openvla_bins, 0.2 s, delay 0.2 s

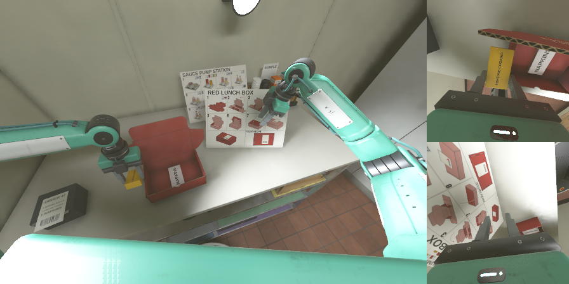R 205 -96 596, -27 55 79, -4 82 -58, 34. L -295 130 521, 1 77 63, 94 -23 27, 50. Base. Head 3 47. Camera 600, 0 -68 -74

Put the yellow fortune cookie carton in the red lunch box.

128 128 128 128 128 128 81 169 119 135 154 122 133 112 128 128 128 128 128
